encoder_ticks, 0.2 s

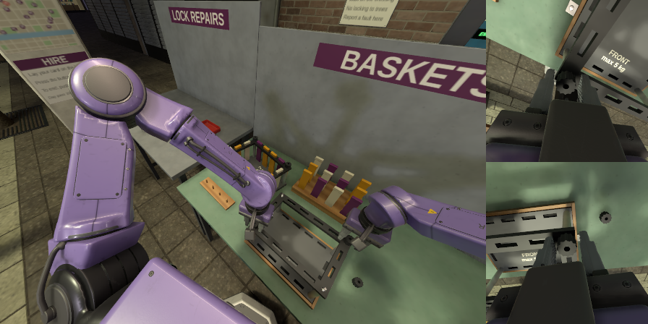R joints 129 41 42 117 89 71 -128, 444 -184 964, 0 0 -100, -23 -97 0, 38. L joints 138 25 40 130 -50 -56 92, 356 108 964, 0 0 -100, 1 -100 0, 38. Torso joints 786. Base. Camera 123 36 1505, 63 31 -71, 45 -90 0
3511,2515,2522,3376,3058,2861,591,38,3619,2329,2507,3530,1479,1413,3093,38,786,0,0,2048

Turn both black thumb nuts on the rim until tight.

3512,2515,2523,3375,3060,2862,590,0,3617,2330,2507,3530,1478,1411,3088,0,786,0,0,2048
